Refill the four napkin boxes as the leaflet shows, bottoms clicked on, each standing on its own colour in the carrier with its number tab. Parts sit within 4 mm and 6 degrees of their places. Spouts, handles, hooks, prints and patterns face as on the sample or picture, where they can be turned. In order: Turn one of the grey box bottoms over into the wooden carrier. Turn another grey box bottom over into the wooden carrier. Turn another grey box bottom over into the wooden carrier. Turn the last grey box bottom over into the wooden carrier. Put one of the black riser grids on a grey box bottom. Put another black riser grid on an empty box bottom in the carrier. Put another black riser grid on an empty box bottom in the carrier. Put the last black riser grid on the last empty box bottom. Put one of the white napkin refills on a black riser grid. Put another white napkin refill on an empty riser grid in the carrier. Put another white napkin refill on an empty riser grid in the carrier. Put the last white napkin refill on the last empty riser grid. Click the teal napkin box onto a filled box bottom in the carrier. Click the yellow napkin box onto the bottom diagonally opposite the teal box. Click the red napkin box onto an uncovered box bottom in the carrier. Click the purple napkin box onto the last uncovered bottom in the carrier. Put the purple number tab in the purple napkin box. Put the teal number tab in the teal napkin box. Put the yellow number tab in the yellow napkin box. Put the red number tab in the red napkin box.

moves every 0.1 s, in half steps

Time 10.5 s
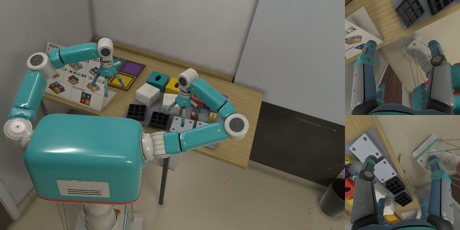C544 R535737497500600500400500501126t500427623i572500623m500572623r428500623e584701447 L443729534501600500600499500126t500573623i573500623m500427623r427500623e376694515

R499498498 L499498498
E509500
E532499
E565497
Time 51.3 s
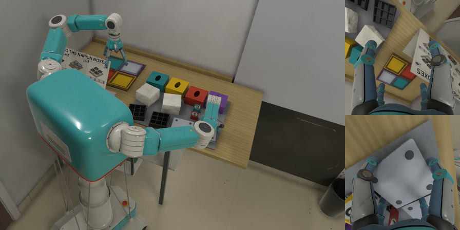C544 R577791524500600501400499506122t500432623i568500623m500567624r432500624e553726457 L445724584500600499450499413126t500573623i573500623m500428624r428500623e376689595

Rt500503500i499500500m500496500r501500500
Rt500498500i501500500m500496500r499500500
Rt500502501i494500502m500497501r505500501
Rt500507502i487500502m500491502r511500502
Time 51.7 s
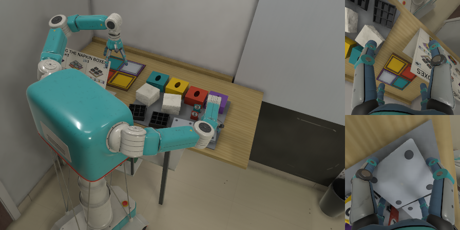C544 R577791524500600501400499506119t500432623i567500623m500565623r433500623e553726457 L445724584500600499450499413126t500573623i573500623m500428624r428500623e376689595

Rt500509502i486500503m500488503r513500503
hold
hold
Rm500489502
hold
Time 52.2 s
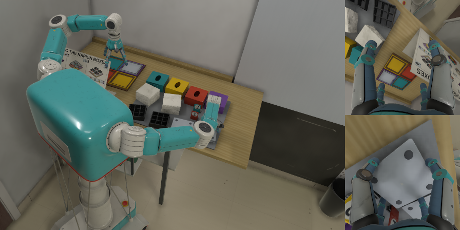C544 R577791524499600501400499506117t500433624i566500623m500564624r433500624e553726457 L445724584500600499450499414126t500573623i573500623m500428624r428500623e376689595

hold
R497488499 L505494496493496498500
R497474499 L515490493486492496500
R500448500 L526488490476488491500
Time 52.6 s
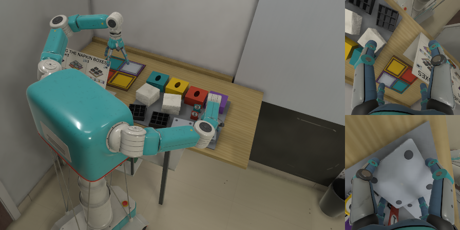C544 R577787524499600501400499506117t500433624i566500623m500564624r433500624e554725457 L448723583503600492453494412126t500573623i573500623m500428624r428500623e377689595

R496426501503500501500 L536484487467482487500
R483412505509500508500 L541482485460480487500
R468410512514500517500 L545480484460480485500
R453416517520500525500 L545480484460478485500
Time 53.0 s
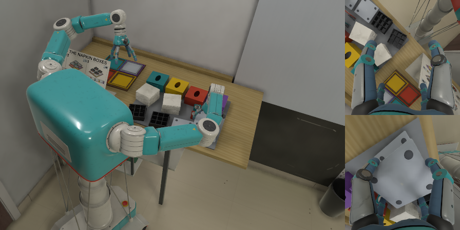C544 R572769527491599509401491505117t500433624i566500623m500564624r433500624e557718453 L458719580516592464465472411126t500573623i573500623m500428624r428500623e381693595

R438422524527500531500 L545480484458478486500
R433428525530500535500 L545480482457478484500
R431428528530500535500 L545480482459478484500
R433428527530500535500 L545482484460478485500
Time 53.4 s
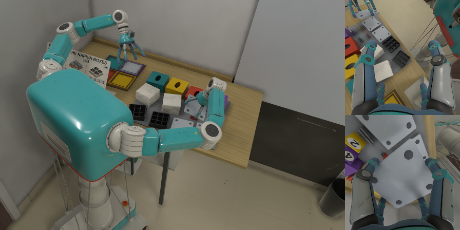C544 R557753533467589530406465500117t500433624i566500623m500564624r433500624e559718449 L468715576534574441475447419126t500573623i573500623m500428624r428500623e383699596

R431426528532500536500 L545482482458478486500
R431428528532500536500 L545482482458478486500
R431428528530500535500 L545482482460478485500
R429428529530500537500 L545482482459478484500e502536499
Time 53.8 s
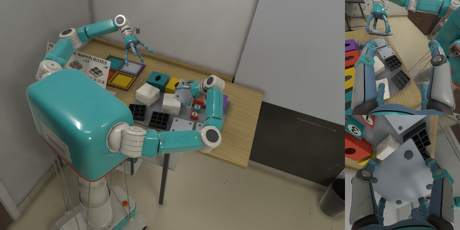C544 R541737540445568549419443489117t500433624i566500623m500564624r433500624e558721447 L479711572551548429481426436126t500573623i573500623m500428624r428500623e385707596

R429428529532500536500i487501502r512501502 L544482480457478484500
R431430528532500534500 L544482480458478486500
R431430528532500534500 L546482479460478485500
R429430529530500537500i488501502r512501502 L544482480460478485500
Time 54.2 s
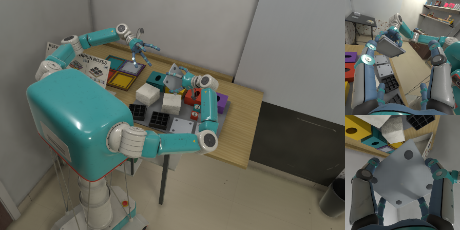C544 R525721547431538562437428473117t500433624i566500623m500564624r434500623e556728448 L490707568567518428480411459126t500573623i573500623m500428624r428500623e386717595

R429430529530500535500i488501502r512501502e474546525 L538482482462480487500
R431432528529500533500i487501502r512501502 L529488487472486490500
R437438526529500531500i487501503m499490502r512501503 L518490490483490493500
R452452519522500522500i487501503r512501503 L508494493
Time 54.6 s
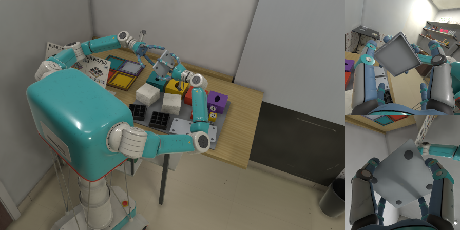C544 R511707554425506566455422457117t500433624i566500623m500564624r433500623e550737455 L496704566575501434478406474126t500573623i573500623m500428624r428500623e388725594

R469468510513502515500i487501503m499490502r512501503 L501496496497498499500
R484482503507500508500i487502502m499490502r512502503
Ri487502502m499490502r512502503
Ri488502502m499490502r513502503
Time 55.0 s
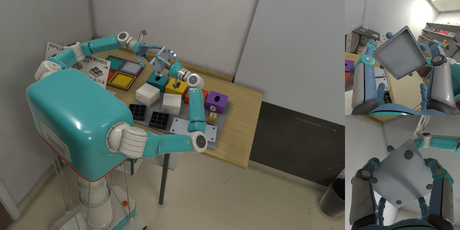C544 R508704555425500566459422453117t500433624i566500623m500564624r433500624e548740457 L496704566575500434478406475126t500573623i573500623m500428624r428500623e388725594

Ri488502502r513502502
Ri488502502r513502502
Ri487502502r512502502
R497498499i487502502r512502502
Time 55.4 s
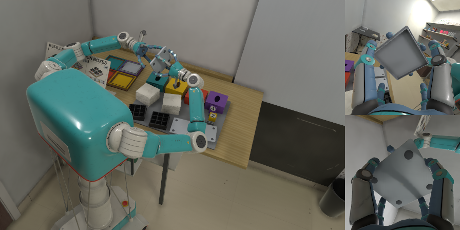C544 R508704555425500566459422453117t500433624i566500623m500564624r434500624e548740457 L496704566575500434478406475126t500573623i573500623m500428624r428500623e388725594

R496498499i487502502r512502502
Ri487502502r512502502
Ri487502502r513502502
Ri488502503m499490502r513502503
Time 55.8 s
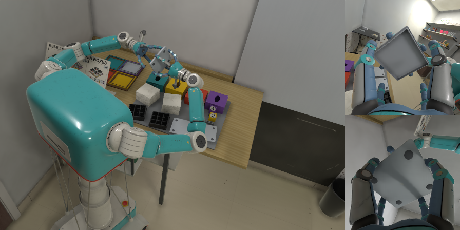C544 R508704555425500566459422453117t500433624i566500623m500564624r434500623e548740457 L496704566575500434478406475126t500573623i573500623m500428624r428500623e388725594

Ri487502503m499490502r513502503
Ri487502503m499490502r512502503 L505498494
Ri487502502r513502502 L517498486502502499500
Ri487502502m499490502r513502503 L528498476
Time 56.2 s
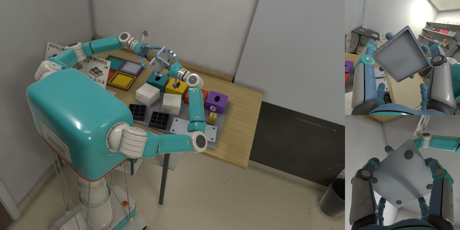C544 R508704555425500566459422453117t500433624i566500623m500564624r434500624e548740457 L499704564574500433477406474126t500573623i573500623m500428624r428500623e390725593

Ri487502502m499490502r513502503 L536498468502500499500
Ri487502502r513502502 L534496468502500499500
Ri488502502r513502502 L522496478502500499500
Ri488502502r513502502 L511496488
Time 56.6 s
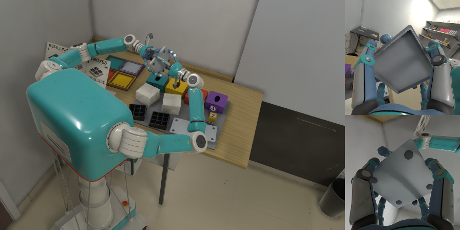C544 R508704555425500566459422453117t500433624i566500623m500564624r434500623e548740457 L506704559574501433477407473126t500573623i573500623m500428624r428500623e396725592

Ri487502502r513502502
Ri487502503r513502503
Ri487502503r513502503
Ri487502503r513502503
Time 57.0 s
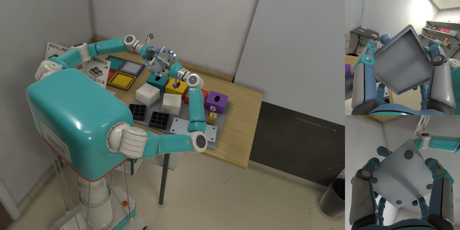C544 R508704555425500566459422453117t500433624i566500623m500564624r434500624e548740457 L506704558574501433477407473126t500573623i573500623m500428624r428500623e397725592

Ri487502502r513502502 Lt500494500i495500500m500505500r505500500
Ri487502502r513502502
Ri487502502r513502502 Lt500495500r505500500
Ri487502502r513502502 Lt500496500i496500500m500503500r504500500
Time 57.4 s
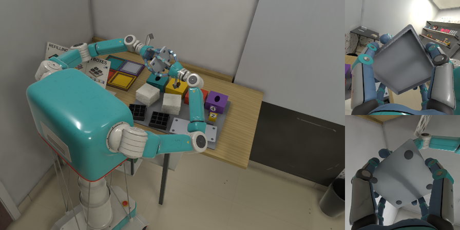C544 R508704555425500566459422453117t500433624i566500623m500564624r434500623e548740457 L506704558574501433477407473121t500567623i568500623m500432624r433500623e397725592

Ri487502502r513503503 Li496500500m500504500r499500500
Rt500507501i487503502r513503503 Li501500500m500499500r499500500
Ri487503503r513503503 Lt500499501i495500502m500505501r507500502
Ri487503503r513503503 Lt500494502i488500503m500511503r514500503
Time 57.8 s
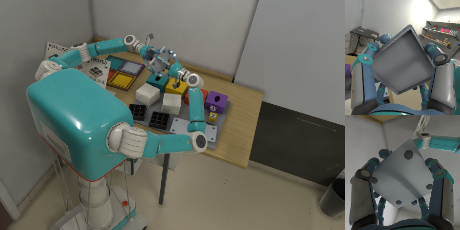C544 R508704555425500566459422453117t500433623i566500623m500564624r434500624e548740457 L506704558574501433477407473119t500566623i567500624m500433624r433500623e397725592

Ri488503503r513503503 Lm500512503
Ri487503502r513503503
Ri487503502r513503503
Ri487503502r513503503
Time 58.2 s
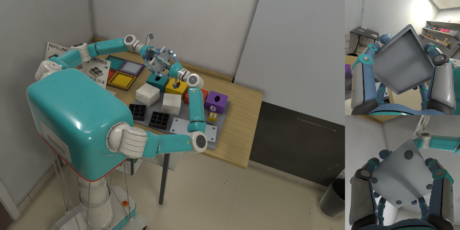C544 R508704555425500566459421453117t500433623i566500623m500564624r434500624e548740457 L506704558574501433477407473118t500565624i566500624m500434624r434500624e397725592

Ri488503502r514503503
Rt500503501i494501501m500495501r507501501
R499498498t500499500i500500501m500500501r500500499
Rt500498500i501500500m500502500r498500500
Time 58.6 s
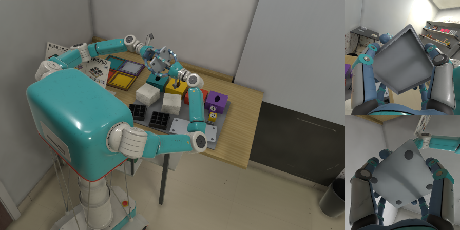C544 R508704555425500566459422453120t500432623i567500623m500565624r433500623e548740457 L506704558574501433477407473118t500565624i566500624m500434624r434500624e397725592

Rt500498500i502500500m500503500r497500500
Rt500497500i503500500m500503500r497500501
Rt500496500i505500500m500505500r497500500
hold
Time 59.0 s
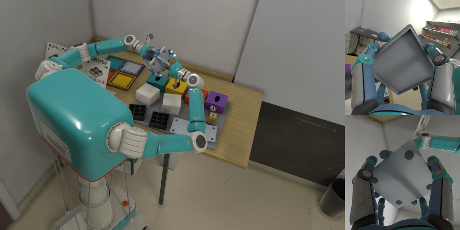C544 R508704555425500566459422453126t500428623i572500623m500570624r428500623e548740457 L506704558574501433477407473118t500565624i566500624m500434624r434500624e397725592

Rm500503499r499500500
hold
hold
hold
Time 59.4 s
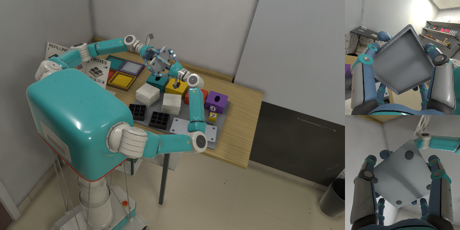C544 R508704555425500566459422453126t500427623i573500623m500572623r428500623e548740457 L506704558574501433477407473118t500565624i566500624m500434624r434500624e397725592

hold
R506496492 L496496501
R517496482 L488496508
R532498467499502498500 L474498519501500502500
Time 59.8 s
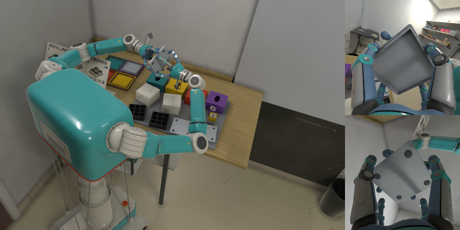C544 R511704552425500566459422454126t500427623i573500623m500572623r428500623e549740455 L504704560574501433477406473118t500565624i566500624m500434624r434500624e396725592

R546500452496500495500 L462496531501498504500
R551502442490500488500 L447494546503494510500
R545506442483500480500 L433496559506492519500
R533510444474500472500e532454456 L424496566508488525500e418442511
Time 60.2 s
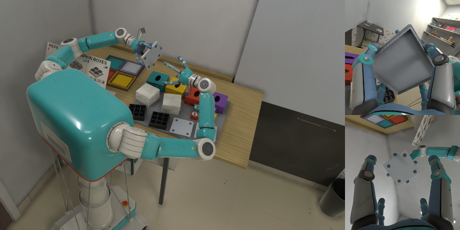C544 R522706540426515566450423462126t500427623i573500623m500572623r428500623e554736444 L492704571577511437489406469118t500565624i566500624m500434624r434500624e384720595

R527512445468500466500 L419494570510486531500
R524514449467498462500 L417494570508486533500
R524514449467498462500 L420494571508486533500
R522514449467500462500 L419494574510484532500
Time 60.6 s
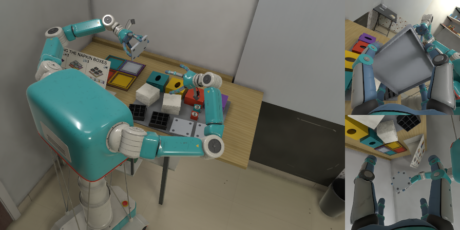C544 R527711529436551557429432480126t500427623i573500623m500572623r428500623e560722437 L474704588578534448516408463118t500565624i566500624m500434624r434500624e367706595

R522516449467500462500 L418492572510484532500
R522516449467500462500 L421500569510486532500
R522514451467500462500 L427512567510486532500
R522516451468500464500 L433532561511486534500
